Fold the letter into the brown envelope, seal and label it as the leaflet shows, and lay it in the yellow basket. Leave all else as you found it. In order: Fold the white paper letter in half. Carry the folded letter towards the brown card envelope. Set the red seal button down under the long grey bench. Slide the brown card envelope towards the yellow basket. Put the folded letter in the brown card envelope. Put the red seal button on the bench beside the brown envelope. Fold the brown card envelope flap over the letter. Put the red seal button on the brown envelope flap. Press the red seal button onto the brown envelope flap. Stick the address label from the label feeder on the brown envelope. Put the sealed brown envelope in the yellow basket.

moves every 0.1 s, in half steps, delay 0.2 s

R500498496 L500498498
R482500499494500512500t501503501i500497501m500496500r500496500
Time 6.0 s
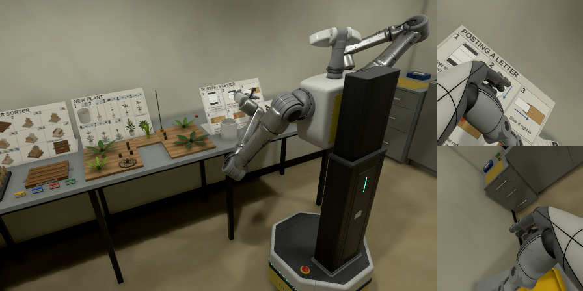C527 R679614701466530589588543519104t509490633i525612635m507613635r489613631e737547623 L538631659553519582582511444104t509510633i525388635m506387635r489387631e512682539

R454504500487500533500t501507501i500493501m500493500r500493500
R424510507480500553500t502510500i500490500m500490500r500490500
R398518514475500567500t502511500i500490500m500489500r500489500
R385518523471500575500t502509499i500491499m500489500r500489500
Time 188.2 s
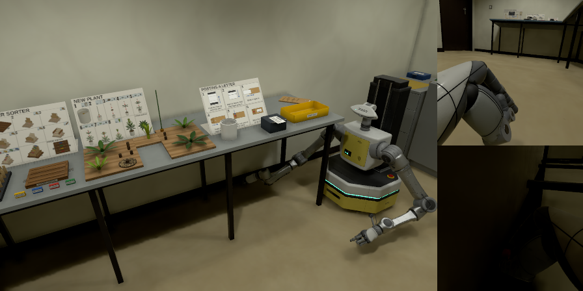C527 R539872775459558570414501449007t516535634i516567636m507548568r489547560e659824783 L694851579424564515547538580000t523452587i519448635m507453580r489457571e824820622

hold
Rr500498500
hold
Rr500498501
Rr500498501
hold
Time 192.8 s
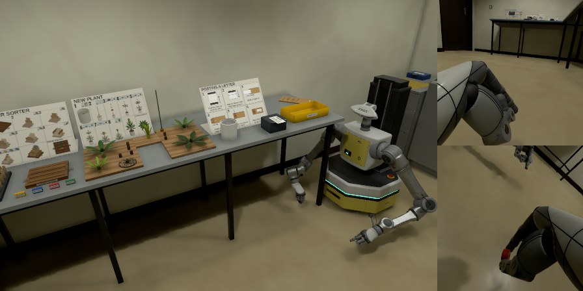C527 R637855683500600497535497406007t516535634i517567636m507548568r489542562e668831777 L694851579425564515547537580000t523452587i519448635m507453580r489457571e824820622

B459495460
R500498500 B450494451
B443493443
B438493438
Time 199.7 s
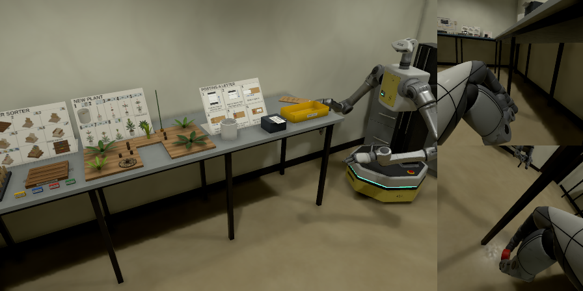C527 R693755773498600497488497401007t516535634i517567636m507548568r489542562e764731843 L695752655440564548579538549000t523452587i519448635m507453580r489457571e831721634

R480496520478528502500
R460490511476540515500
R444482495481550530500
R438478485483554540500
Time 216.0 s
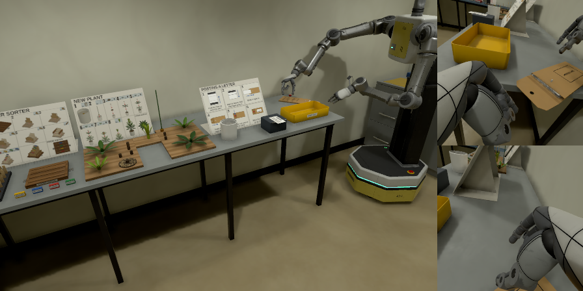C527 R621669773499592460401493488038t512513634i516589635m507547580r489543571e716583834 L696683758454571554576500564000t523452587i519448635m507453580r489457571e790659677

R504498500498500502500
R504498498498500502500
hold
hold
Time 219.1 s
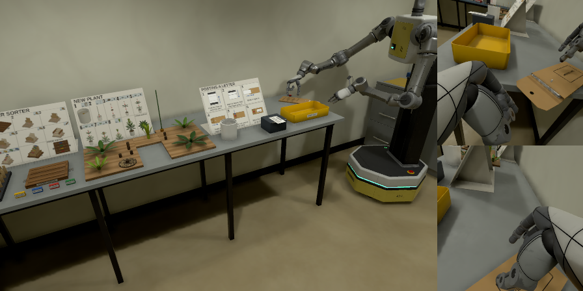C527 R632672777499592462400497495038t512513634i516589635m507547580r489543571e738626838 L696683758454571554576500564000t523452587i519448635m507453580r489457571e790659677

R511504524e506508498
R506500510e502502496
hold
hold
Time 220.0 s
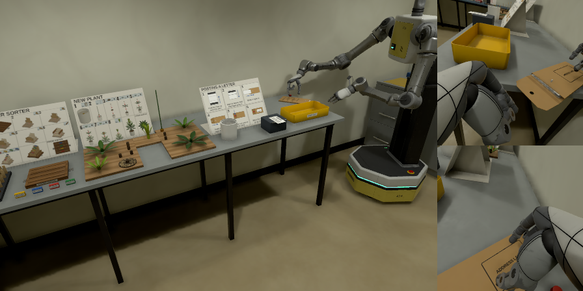C527 R636674786503593463400501494038t512513634i516589635m507547580r489543571e742631839 L696683758454571554576500564000t523452587i519448635m507453580r489457571e790659677

R500526500 L474514517
R500528498 L470516519
R502524498 L472520517
R504520500 L480522512e478498516
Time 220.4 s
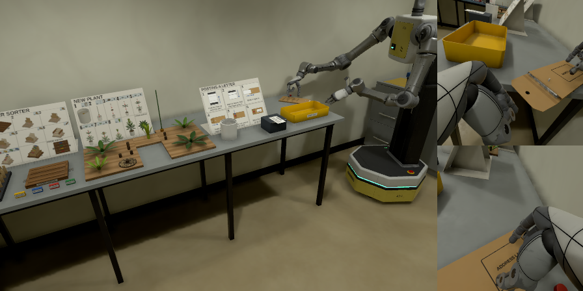C527 R635679786503593463400501494038t512513634i516589635m507547580r489543571e742632838 L691686761454571554576500564000t523452587i519448635m507453580r489457571e787659680

R502514500 L488522508e484498510
R502512500 L494518504e490498506
R502506500
R504506500 L502500500
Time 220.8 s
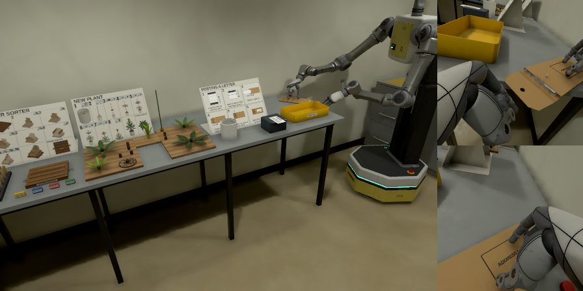C527 R635683786503593463400501494038t512513634i516589635m507547580r489543571e743632836 L687691764454571554576500565000t523452587i519448635m507453580r489457571e784659684

L502500500
hold
Rt500499499
hold
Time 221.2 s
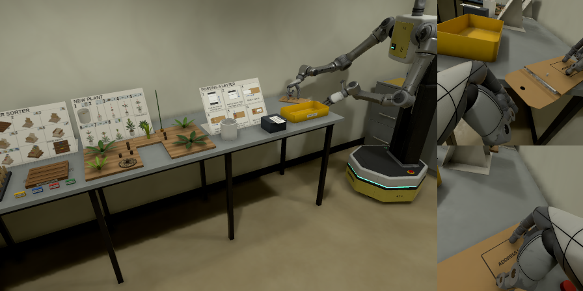C527 R635684786503593463400501494038t512514634i516589635m507547580r489543571e743632836 L687691764454571554576500564000t523452587i519448635m507453580r489457571e783659684

hold
hold
L490498506
Rt500500501 L480500510498502502500
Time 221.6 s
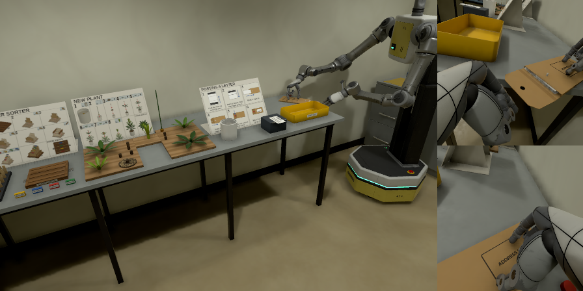C527 R635684786503593463400501494039t512513633i516588635m507547580r489543571e743632836 L687692764454571554576500564000t523452587i519448635m507453580r489457571e783659684

L476498513492506506500
L478494510488512510500
L482484506484516512500
L486478502484516512500
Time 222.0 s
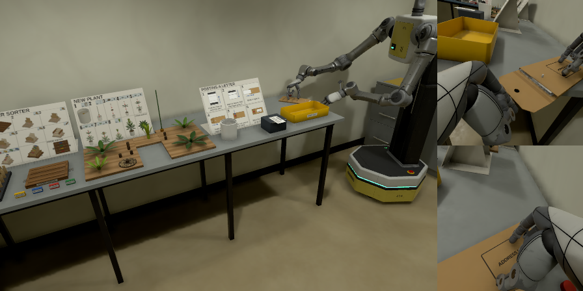C527 R635684786503593463400501494039t512513634i516589635m507547580r489543571e743632836 L683691766454571553578505562000t523452587i519448635m507453580r489457571e780658686

L486474500484516512500i500499500
L482474498484516510500e464482477
L478474496484516510500i500499501
Rt500497500 L474472495484518510500
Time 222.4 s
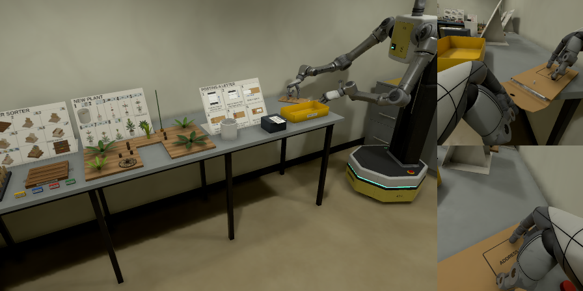C527 R635684786504593463400501494037t513515634i516589635m507547580r489543571e742632836 L680687766454573549584519551000t523452587i519452633m507453580r489457571e775656683

L468472493482518510500
L466472489482518510500i499497501
Rt500496500 L462476489484516510500
L458478489484516510500i499495501e456468479
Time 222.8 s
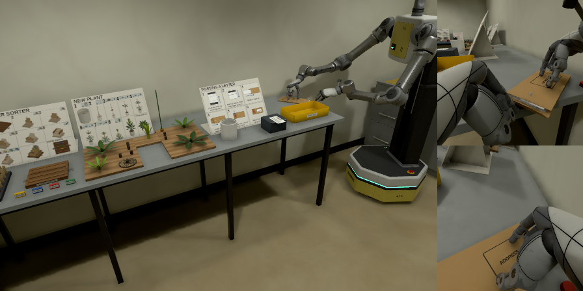C527 R635684786504593463400501494037t513514634i516589635m507547580r489543571e742632836 L673682765454576546588531537000t522452587i519451634m507453580r489457571e767651678

L458482491484518510500e454466481
L458484493484518510500e458466483
Rt499496501 L464488497484518508500i499495501
L466488501484518508500
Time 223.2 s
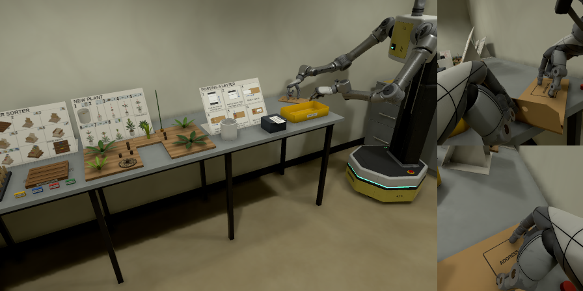C527 R635684786503593463400501494038t513514634i516589635m507547580r489543571e742632836 L664678762454578542589541521000t523452587i519450634m507453580r489457571e758645673

Rt499495501 L470492509484518508500
Rt499495500 L472498513484518508500i499494502
L474500513486518508500
L476502513486518508500
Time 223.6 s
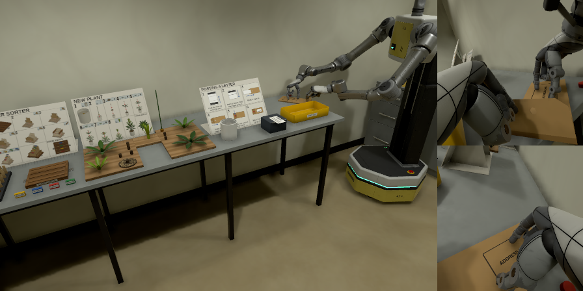C527 R635684786503593463400501494037t513514634i516589635m507547580r489543571e742632836 L658677763454580539588548506000t522452587i519449634m507453580r489457571e751639672

L480506512484518506500i500498500e470476509
L482508512486518506500i500501500e472478511
L486512508492510504500
L494516506i501507498
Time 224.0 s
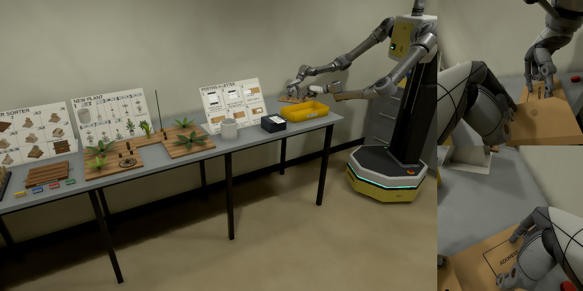C527 R635684786504593463400501494038t513514634i516589635m507547580r489543571e742632836 L652678766454582536584553487000t523452587i518445635m507453580r489457571e745635673

L500516502i501505499
L504514500500502500500i500502499
Rt500496499 L506514496i500499500
L508512494500500500500
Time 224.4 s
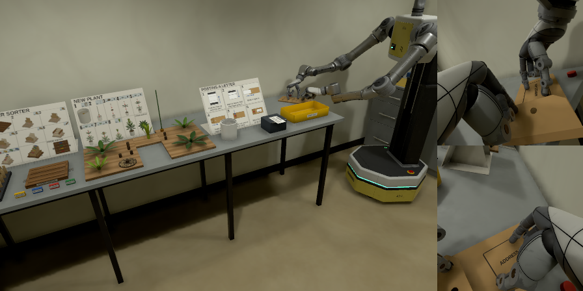C527 R635684786504593463400501494038t512513634i516589635m507547580r489543571e743632836 L650681767455582535583553483000t523452587i519450634m507453580r489457571e744635676

L510512494i500499500
L512514492
Rt500502501i500496500 L514512492
Rt500507501i500492500m500500498r500501498 L514504492
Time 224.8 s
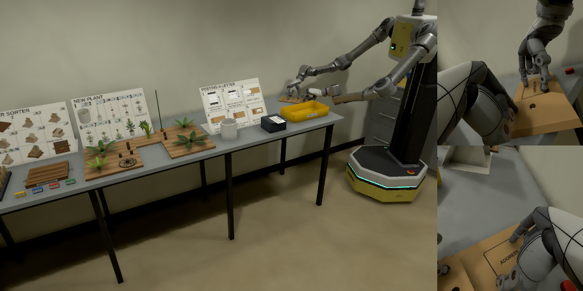C527 R635684786503593463400501494040t512512633i517589635m507547580r489543571e743632836 L652683766454582535583554483000t522452587i519448634m507453580r489457571e746636676

Rt501512500i501489499m500500496r500500497 L514500492
Rt500510500i500493500r500500497 L514502494
Rt500500501i500507500m500500502r500500502
Rt499497500 L504500498
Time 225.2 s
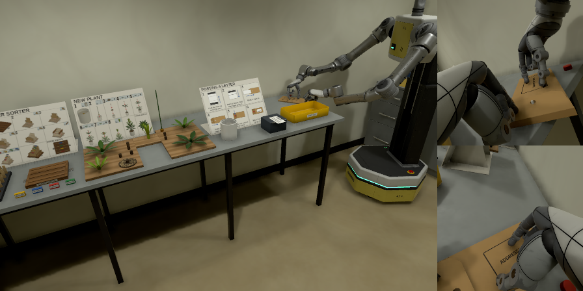C527 R636684786504593463400501494032t513515634i517580635m507547577r489543569e743632836 L655685764455582535583553483000t522453587i519450634m507453580r489457571e748637674

Rt499496500
Rt499496500 Li499498501
R504504500t500501500i499498500
R504494500t501505500i500495500 Li499496501
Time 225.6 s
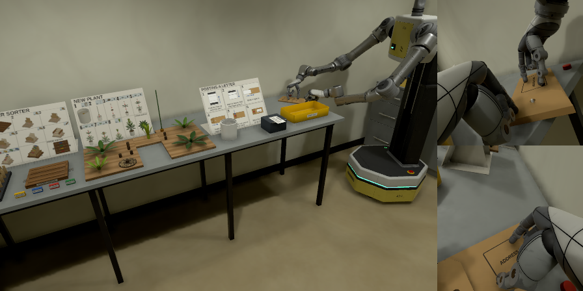C527 R635684786504593463400502494037t513515634i517588635m507547580r489544571e742632836 L655685764455582535583553483000t522453587i519450634m507453580r489457571e749638673

R504482500t501504500i500495500
R502472502i500495500
R502468506502502500500t500502500i500495500 Li499496501
R503470528512506500500
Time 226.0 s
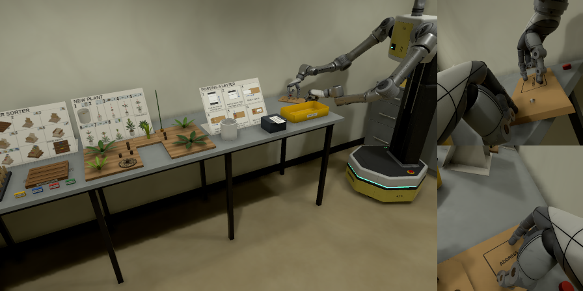C527 R635682786503593463400501494031t513518634i516584635m507547580r489544571e743632837 L655685764455582535583553483000t522452587i519449634m507453580r489457571e749638673

R505474552522510500500t500503500i500497500 Li499495501
R505482566528514499500t501503500
R506490572532516499500t500506499i500493499r500500499
R506498572530514499500t500500501i499500500r500499500 Li499495501
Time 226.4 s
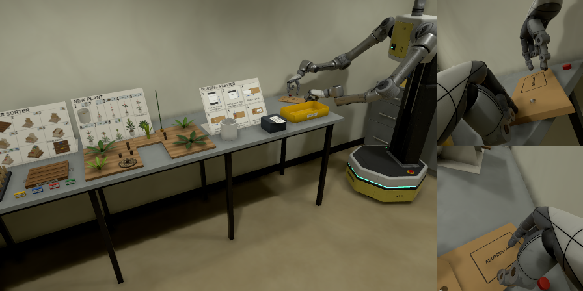C527 R636676795502596473400502500026t514520634i516579635m507547580r489544571e743632840 L655685764455582535583553483000t522452587i519449634m507453580r489457571e749638673

R503504568526512497500t500502500i500498500r500499500
R503506556518508498500t500499501i500503501r500500501 Li499494501
R503508542512504500500
R505506524508502500500
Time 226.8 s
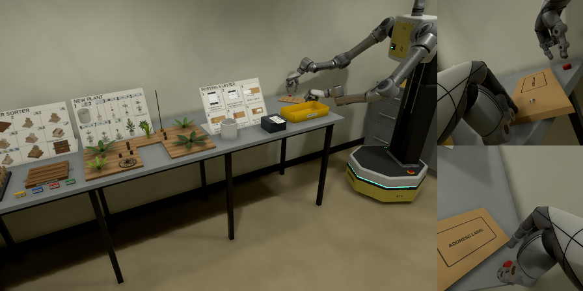C527 R636676810501600492401501510023t514523634i516577635m507547580r489543571e744631844 L655685764455582535583553483000t522452587i519448634m507453580r489457571e749638673

hold
Li499494501
hold
Li499494501
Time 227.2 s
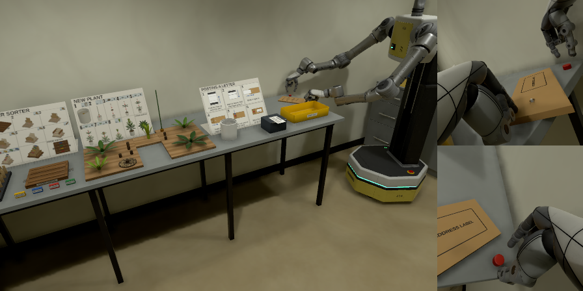C527 R636677815501600497401501511024t514523635i516578636m507547580r489543572e744630846 L655685764455582535583553483000t522452587i518448635m507453580r489457571e749638673

R502498500 Li499494501
R502500500 Li499494501
R498510500 Li498493501
R496524498
R496532496
R500532498
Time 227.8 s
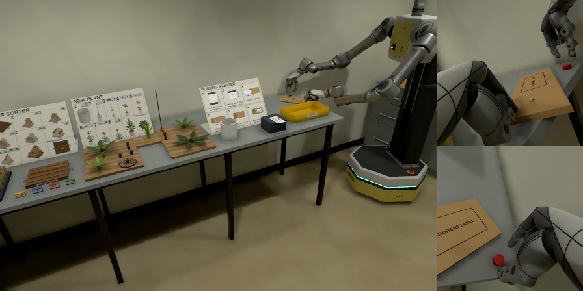C527 R636679815501600497401501511024t514523635i516578636m507547580r489543572e744631845 L655685764455582535583553483000t523452587i518446635m507453580r489457571e749638673

R502524498
R502514500e496498496 Li499495501
R502506500
hold
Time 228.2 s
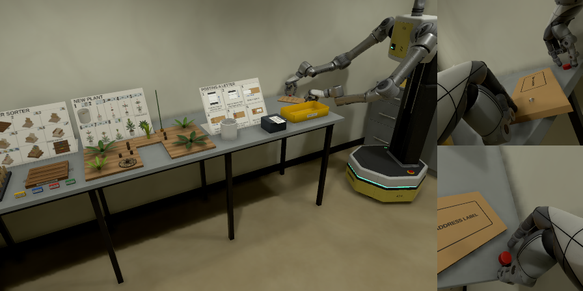C527 R635685814501600497401501511024t514523635i516578636m507547580r489543572e744632843 L655685764455582535583553483000t523452587i518446635m507453580r489457571e749638673

hold
Rt501505500i500496500
Rt501507500i500494500
Rt501507500
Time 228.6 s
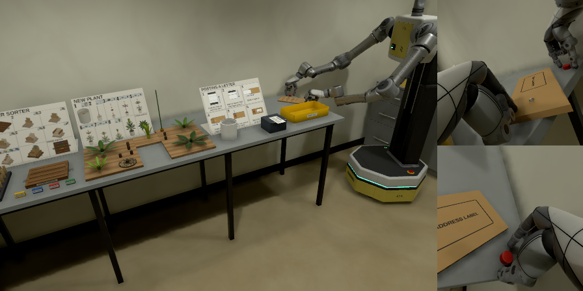C527 R635686814500600497401501511024t514523635i516578636m507547580r489543572e744631843 L655685764455582535583553483000t523452587i518445635m507453580r489457571e749638673

Rt501506500i500493500
Rt501505500i500493500
Rt501505500i500493500
Rt501505499i501492499 Li499496501
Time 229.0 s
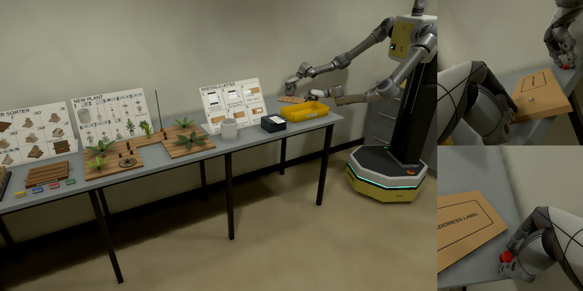C527 R635686814500600497401501511013t515531635i516573636m507547580r489543572e744631843 L655685764455582535583553483000t523452587i518445635m507453580r489457571e749638673

Rt501505500i501491499
Rt500503499i501493498
Rt501509498i502489497m500500498r500500498 Li499497500
Rt501515495i502485495m500500496r500500497 Li499498500
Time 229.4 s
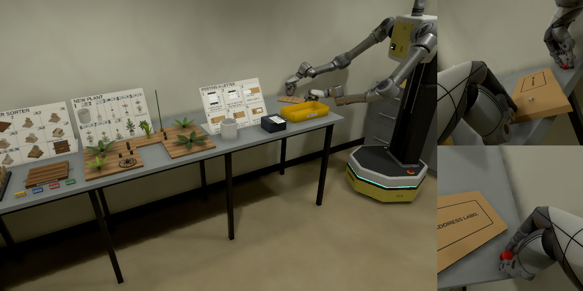C527 R635686814500600497401501511008t516534635i516569637m507547580r489543572e744631843 L655685764455582535583553483000t523452587i518445636m507453580r489457571e749638673

Rt501516495i502485495r500500497
Rt501516495i502484495m500500497r500500497
Rt502515495m500500497r500500497
Rt502515495m500500497r500500497
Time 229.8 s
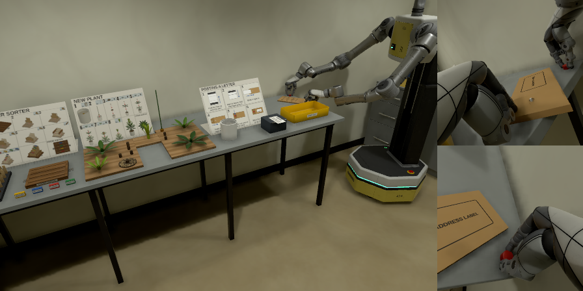C527 R635686814500600497401501511006t516535634i516567636m507547576r489543569e744631843 L655685764455582535583553483000t523452587i518446635m507453580r489457571e749638673

Rt502515495m500500497r500500497
Rt502515496m500500497r500501497
R504498500t502515496m500500497r500501497
R504492500t502515496m500500497r500501497
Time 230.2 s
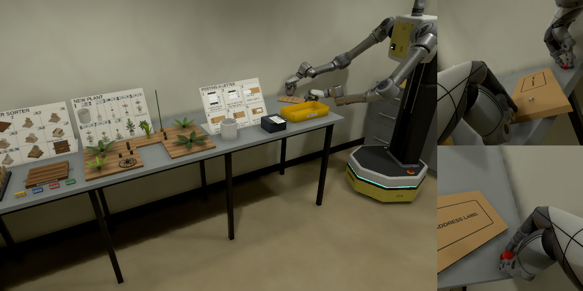C527 R635686814500600497401501511006t516535634i516567636m507547573r489544565e744631843 L655685764455582535583553483000t523452587i518446635m507453580r489457571e749638673

R502480500t501513496i502486496m500500497r500501497
R502462500t501509498i502491498m500501497
R502450498t500508498i501492498m499501499r500501499
R502446498r500501501
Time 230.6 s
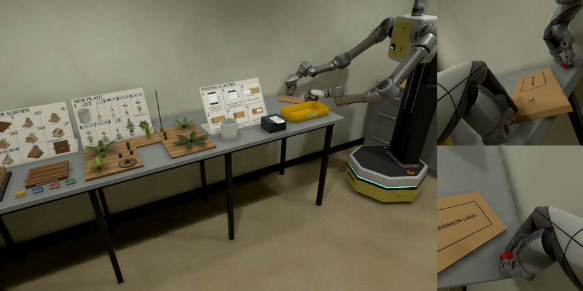C527 R635683815501600497401501511007t516535634i516567636m507548569r489545561e744631844 L655685764455582535583553483000t523452587i518446635m507453580r489457571e749638673

R502456500t501508498m500500502
R502476500t501508498
Rt501508498
Rt501508498
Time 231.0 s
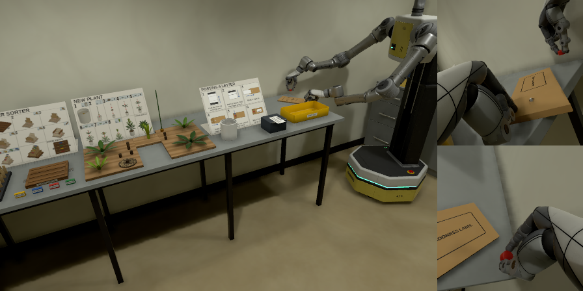C527 R635674814500600497401501511007t516534635i516568636m507548569r489546562e743629846 L655685764455582535583553483000t523452587i518446635m507453580r489457571e749638673

hold
R502496500
Li499496501
R500496500
hold
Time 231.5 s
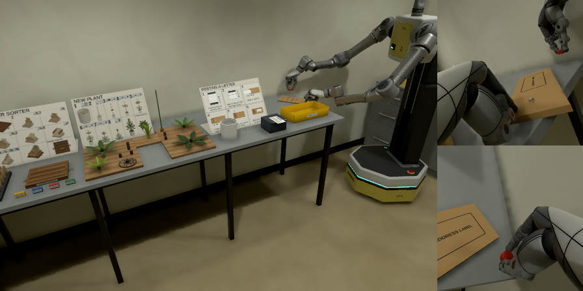C527 R635674814501600497401501511007t516534635i516568636m507548570r489546562e743629846 L655685764455582535583553483000t523452587i518446635m507453580r489457571e749638673

Li499497500
hold
Li499498500
R504498498 Li499497500
R506498484
R507498464500496500500
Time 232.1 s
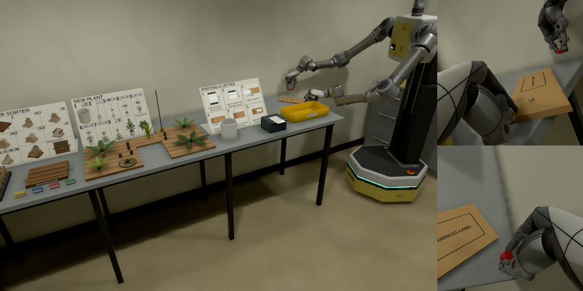C527 R635674814501600497401501511007t516534635i516568636m507548570r489546562e743629846 L655685764455582535583553483000t523452587i518446635m507453580r489457571e749638673

R511498440500492500500
R512498424500490500500 Li499496501
R514498416500490500500e489502464
R518500416500490500500e491502464
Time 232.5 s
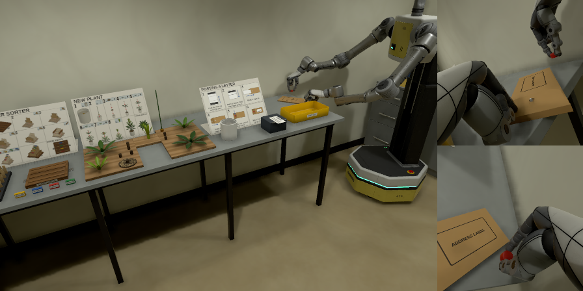C527 R637674805501600497400501508007t516534635i516568636m507548570r489546562e742630843 L655685764455582535583553483000t523452587i518446635m507453580r489457571e749638673

R526506417500490500500e497508464 Li499497500
R532510423498492500500t501508498
R541516435498494500500t501508498r500499501 Li499498500
R547520451t501508498 Li499497500
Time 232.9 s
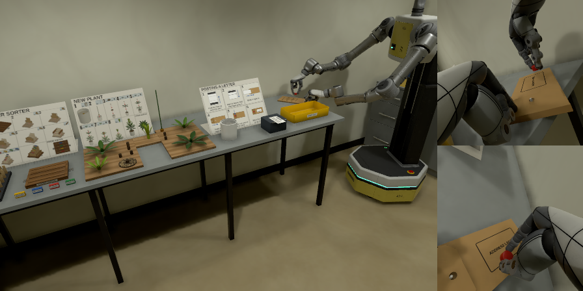C527 R641675787501600497400501500007t516534635i516568636m507548570r489546562e741631836 L655685764455582535583553483000t523452587i518446635m507453580r489457571e749638673

R543518467500498500500t501508498
R534514479t501508498
R518506488t501508498 Li499496501
R508502496
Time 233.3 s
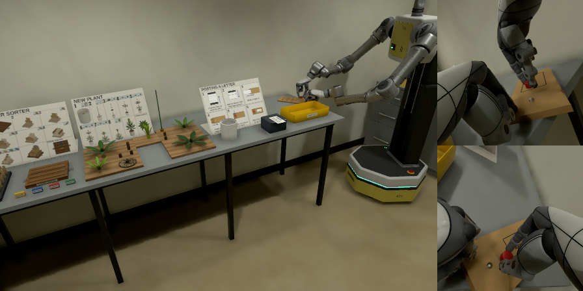C527 R650679778501600496400501498007t516534635i516568636m507548570r489545563e746637832 L655685764455582535583553483000t523452587i518446635m507453580r489457571e749638673

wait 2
Li499497500
hold
R500498502
R500500502
hold
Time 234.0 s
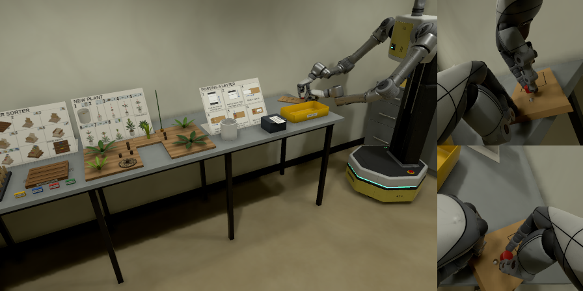C527 R651680777501600496400501498007t516534635i516568636m507548570r489545563e747638832 L655685764455582535583553483000t523452587i518446635m507453580r489457571e749638673

hold
hold
R508498494
R514498488 Li499496501
R516498486
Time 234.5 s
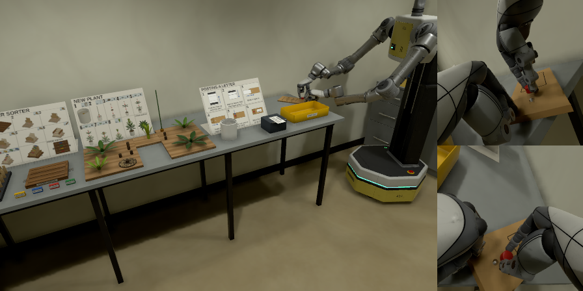C527 R651680777501600496400501498007t516534635i516568636m507548570r489545563e747638832 L655685764455582535583553483000t523452587i518446635m507453580r489457571e749638673

R514498486
R508500492
R504504498
R502506500
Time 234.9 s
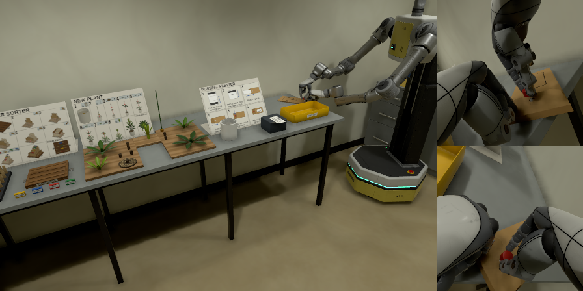C527 R653680774501600496400501498007t516534635i516568636m507548570r489545563e748639831 L655685764455582535583553483000t523452587i518446635m507453580r489457571e749638673

R502506500 Li500498500
R502506500
R502506500
R502504500 Li499496501
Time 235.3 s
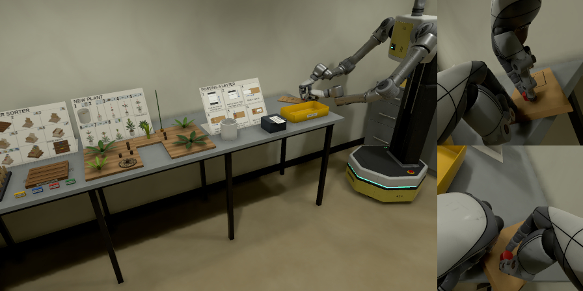C527 R654681774501600496400501498007t516534635i516568636m507548570r489545563e749639830 L655685764455582535583553483000t523452587i518446635m507453580r489457571e749638673

R502504500
hold
Li499497500
hold
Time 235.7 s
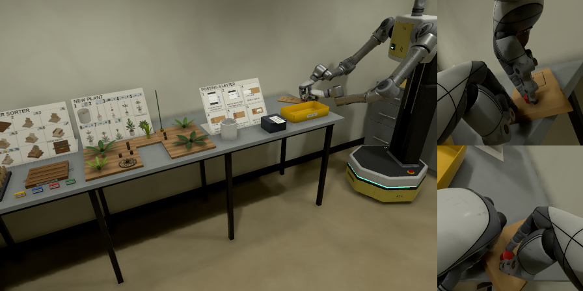C527 R654682774501600496400501498007t516534635i516568636m507548570r489545563e749640830 L655685764455582535583553483000t523452587i518446635m507453580r489457571e749638673

hold
R502496500t501504499i501496499
R502494500t500501500i500499500 Li499496501
R502492500t500499500i500501500
R502492500t500499500
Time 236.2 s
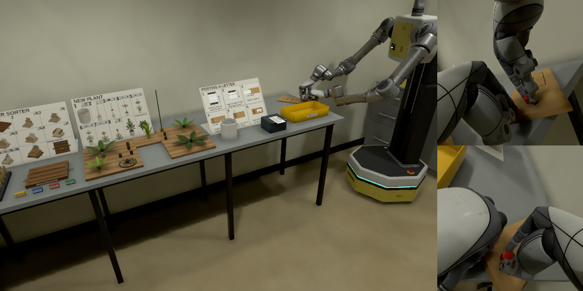C527 R654683774501600496400501498008t516534635i517568636m507548570r489545563e749640830 L655685764455582535583553483000t523452587i518447635m507453580r489457571e749638673

R502488500t500499500i500501500
R502484500t500499500i500501500 Li499497500
R502480502t499495500i499505500
R504480502t499493499i500507499m500500502r500499504
